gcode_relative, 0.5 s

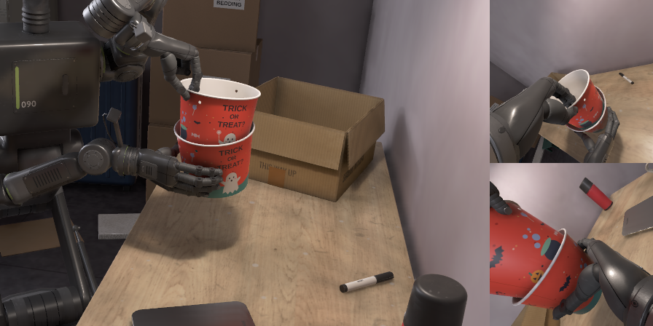R 539 212 1020, -2 100 4, 99 2 -11, 96, tips 15 -28 114, 21 122 114, 4 122 116, -13 122 112, -28 118 91. L 552 160 1171, 6 28 -96, 0 -96 -28, 0, tips 17 -42 123, 22 -53 125, 6 -49 124, -10 -43 56, -22 -41 51. Camera 1668 -411 1556, -78 50 -39, 51 86 9

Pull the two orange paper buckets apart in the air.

T1 G91 G1 X-0.3 Y9.4 Z-1.3
T1 M100 (index) 0.1 -1.3 -0.5
T2 G91 G1 X0.2 Y2.7 Z0.3 A-11.4 B0.0 C-0.5 S0.0
T2 M100 (index) 0.1 -1.8 1.7
